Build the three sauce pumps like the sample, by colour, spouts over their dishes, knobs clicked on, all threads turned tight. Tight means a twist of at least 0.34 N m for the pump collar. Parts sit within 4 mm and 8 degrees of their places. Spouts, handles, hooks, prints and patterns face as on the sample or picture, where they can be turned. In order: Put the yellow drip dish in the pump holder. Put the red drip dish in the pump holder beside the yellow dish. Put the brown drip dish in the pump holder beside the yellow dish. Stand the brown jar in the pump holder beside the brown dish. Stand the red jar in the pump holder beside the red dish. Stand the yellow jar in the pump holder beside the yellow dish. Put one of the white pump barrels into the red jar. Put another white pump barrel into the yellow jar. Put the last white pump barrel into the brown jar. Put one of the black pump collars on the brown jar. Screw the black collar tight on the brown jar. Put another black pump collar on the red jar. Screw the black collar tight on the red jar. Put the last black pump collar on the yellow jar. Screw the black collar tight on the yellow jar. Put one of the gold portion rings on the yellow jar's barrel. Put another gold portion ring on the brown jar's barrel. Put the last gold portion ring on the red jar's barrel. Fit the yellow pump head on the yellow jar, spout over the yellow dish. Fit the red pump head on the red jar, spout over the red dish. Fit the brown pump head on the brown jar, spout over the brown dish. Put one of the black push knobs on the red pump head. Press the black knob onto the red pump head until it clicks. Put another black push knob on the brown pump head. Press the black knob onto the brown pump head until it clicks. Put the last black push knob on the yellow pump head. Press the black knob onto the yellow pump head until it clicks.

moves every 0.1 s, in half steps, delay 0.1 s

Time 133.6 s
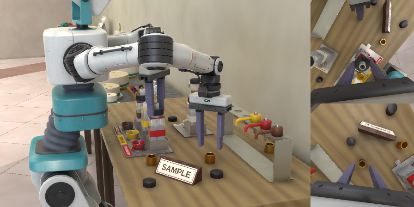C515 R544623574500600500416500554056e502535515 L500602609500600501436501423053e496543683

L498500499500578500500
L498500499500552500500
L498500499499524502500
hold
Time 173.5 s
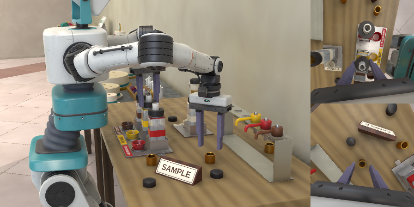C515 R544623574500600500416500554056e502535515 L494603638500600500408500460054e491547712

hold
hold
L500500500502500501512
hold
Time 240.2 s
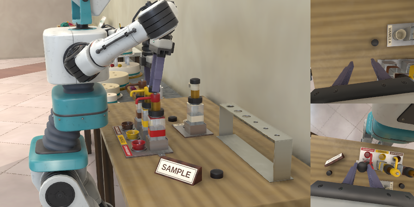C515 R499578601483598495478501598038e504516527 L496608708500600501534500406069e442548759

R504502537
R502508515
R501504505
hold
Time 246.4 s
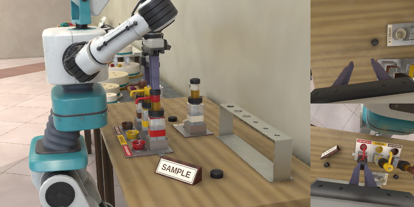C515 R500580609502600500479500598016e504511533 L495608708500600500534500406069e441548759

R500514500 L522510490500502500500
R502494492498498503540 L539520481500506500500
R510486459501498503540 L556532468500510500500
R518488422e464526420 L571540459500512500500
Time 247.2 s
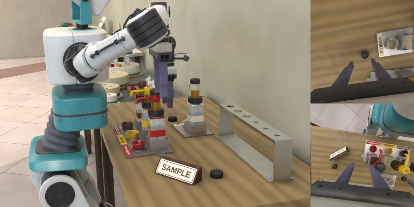C515 R506583588500600500478500597061e495523514 L515621696499600500524500403069e462553749

R550564409 L510520494
R560566415
R572566422
R581564430
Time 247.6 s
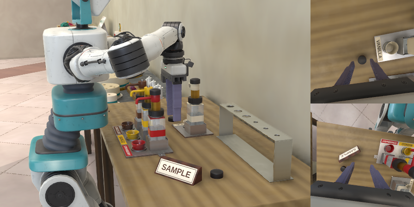C515 R516597568500600500478500597061e484538501 L518625694500600500522500403061e465555747

R586564437e494512494
R588566443
R583568450
R572568457
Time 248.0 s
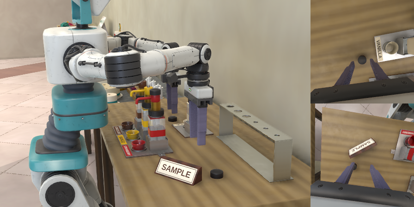C515 R534612553499600500478500597061e482543499 L518625694501600500522500403061e465555747

R551556472
R529542487
R514522497
R504508500
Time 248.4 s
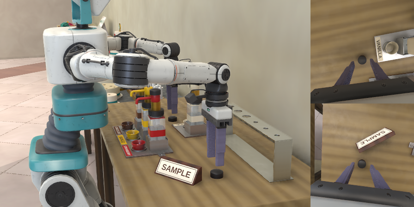C515 R545625546499600500478500597061e487544501 L518625694501600500522500403061e465555747

hold
hold
L500522500
L500542500
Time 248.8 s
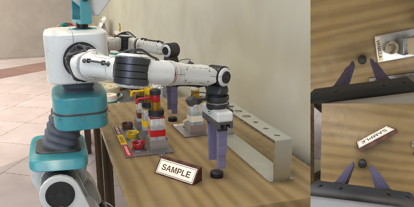C515 R545626546500600500478500597061e487544501 L518625694500600500522500403061e465555747

L499546502
L500540500
L500522500500500500500
L500506500
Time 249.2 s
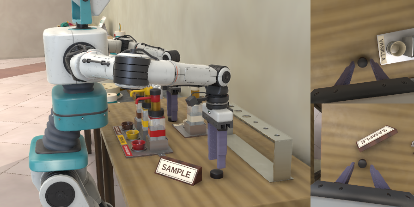C515 R545626546500600500478500597061e487544501 L518634694500600500522500403061e465559747

hold
L500500500500500500460
L500500500500500500460
L500500500500500500460
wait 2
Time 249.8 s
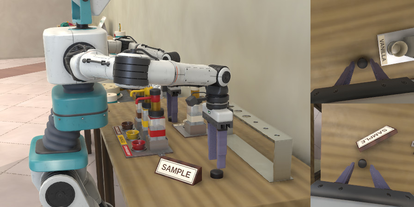C515 R545626546500600500478500597061e487544501 L518635694500600500522500403055e465559747

L500500500500500500460
L500500500500500500490
L500500500500500500490
L500500500500500500490
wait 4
L500474500
L499446497
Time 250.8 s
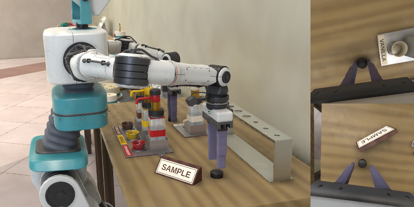C515 R545626546500600500478500597061e487544501 L518633694500600500522500403038e465559747

L494416494
L486394489
Re500500500 L477384480e504446498
L468386472e505442496
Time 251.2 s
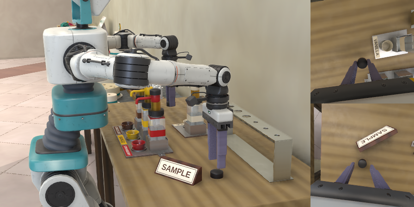C515 R545626546500600500478500597061e487544501 L516614692501600500522500403038e465553747

L455394459
L442404449
L434414442
L430422438
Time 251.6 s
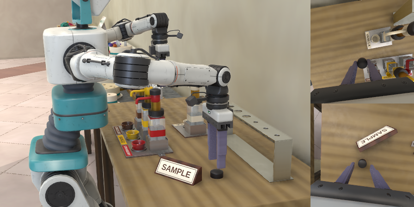C515 R545626546500600500478500597061e487544501 L505591683501600500522500403038e466541746

L429432435e514438473
L434444440e506428471
L449470453e506454478
L466498471e508486486
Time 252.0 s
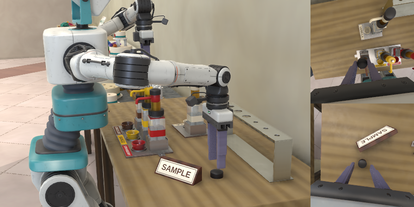C515 R545626546500600500478500597061e487545501 L490577670501600501522501403038e468528740

L486506485e506498494
L496504495e501500498
hold
hold
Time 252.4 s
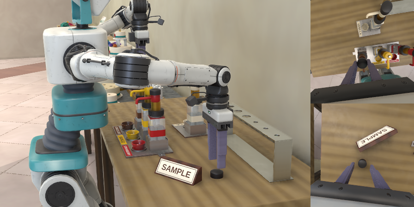C515 R545626546500600500478500597061e487544501 L487578667500600500522500403038e469526739

L503516499
L503530499
L500528500
L500518500
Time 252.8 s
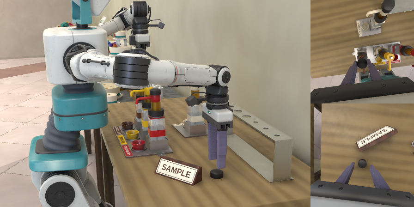C515 R545626546500600500478500597061e487544501 L487582667500600500522500403038e470527739

L500512500
L500510500
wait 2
L500510500
L500514500
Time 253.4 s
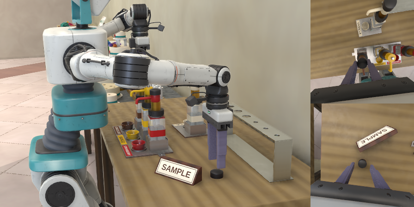C515 R545626546500600500478500597061e487544501 L487584667500600500522500403038e470529739

L500516500
hold
hold
L500520500
L500522500
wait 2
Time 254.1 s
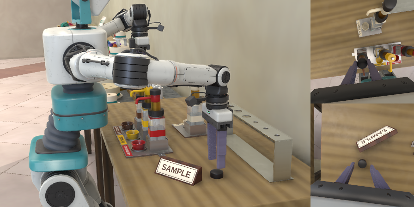C515 R545626546500600500478500597061e487544501 L487584667501600500523500403038e470529739

hold
L500522500
L500524500
hold
hold
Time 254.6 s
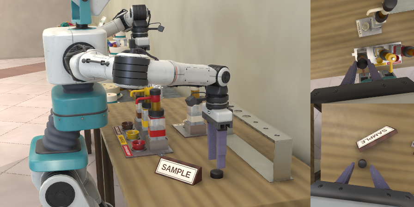C515 R545626546500600500478500597061e487544501 L487585667501600500523500403038e470529739

hold
L500514500
L500508500501500503515
L500506500
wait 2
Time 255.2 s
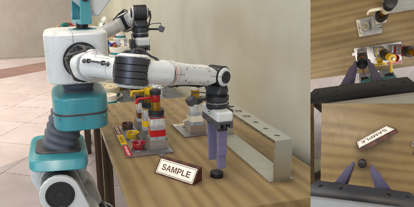C515 R545626546500600500478500597061e487545501 L487585667500600500523500403044e470529739

L498498499
L500484500
L500468500
L500466500e494478499
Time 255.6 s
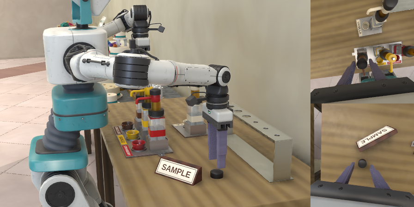C515 R545625546500600500478500597061e487544501 L487584667500600500523500403053e470529739

L500472500
L502484501
hold
hold
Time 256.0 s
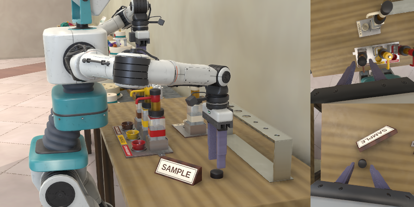C515 R545625546500600500478500597061e487544501 L487578667500600500523500403053e470526738

L500500500500500500463
hold
hold
L500502500
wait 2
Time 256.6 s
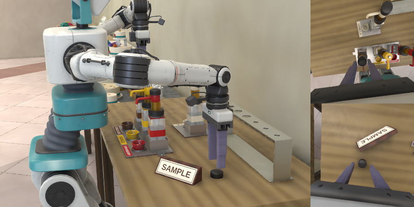C515 R545626546500600500478500597061e487544501 L487578667500600500523500403029e470526738

L500502500
L500510500
L500520500
L500524500
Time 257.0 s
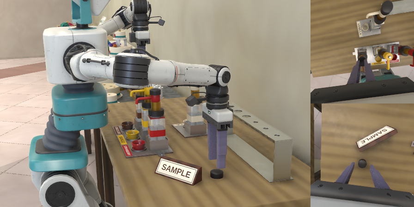C515 R545626546500600500478500597061e487544501 L487580667500600500523500403016e470527739

L500526500
L500534500
L500540500
L500540500
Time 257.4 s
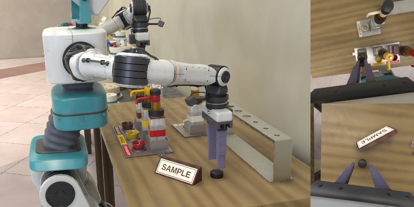C515 R545625546500600500478500597061e487544501 L487580667501600500523500403016e470527739

hold
hold
R504522500 L499514502
R504542500 L503492507
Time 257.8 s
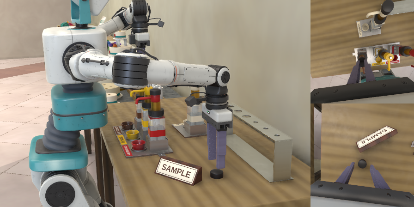C515 R545626546501600500478500597061e487544501 L487580667501600500523500403016e470527739

R502544501 L523486539e477504523
R500534500502500501460 L543490577e458518543
R499520502502500501460 L549516590e456532546
R502508501500500500460 L546540579e463538539
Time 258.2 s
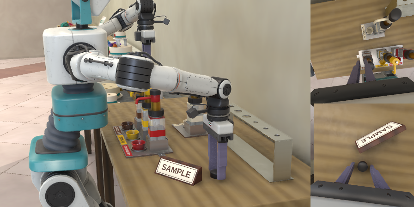C515 R545635546499600500478499597061e489546502 L495580681499600500523500403016e463531746

L530548551e476532525
L515542523
R500500500500502500460 L505524508
R500500500500502500490
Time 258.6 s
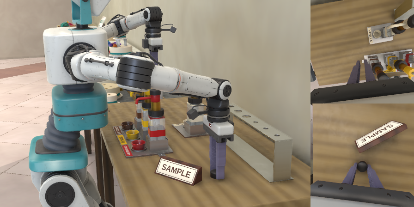C515 R546635546500600500478500598038e489546503 L500588688499600500523500403016e460536749

R500500500500500500490
R500500500500500500490
hold
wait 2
R498478508
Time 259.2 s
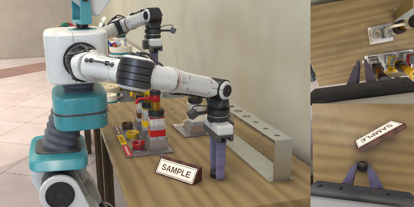C515 R546635546500600500478500598038e489546503 L500588688500600500523500403016e460536749

R495456520e498486499
R490440545e508476507
R484434570e520472517
R478436587e530472525 L500502500
